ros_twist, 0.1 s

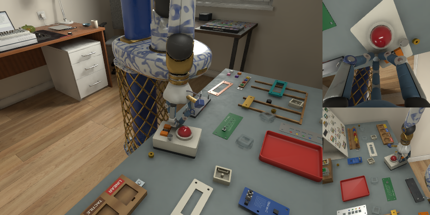R 324 -185 69, -1 0 -100, -54 -84 1, 12, tips 0 -14 146, 11 7 146, -13 7 146. Base. Camera 709 -555 480, -65 52 -56, 63 78 -2

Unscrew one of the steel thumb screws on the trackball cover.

twist: {linear: {x: 0.000, y: 0.000, z: 0.000}, angular: {x: 0.03, y: 0.05, z: 2.26}}
gripper: {position: 0.000}
thumb: {thumb_x: 0.000, thumb_y: 0.000, thumb_z: 0.000}
index: {index_x: 0.000, index_y: 0.000, index_z: 0.000}
middle: {middle_x: 0.000, middle_y: 0.000, middle_z: 0.000}
cmd_vel: {linear: {x: 0.000, y: 0.000}, angular: {z: 0.00}}
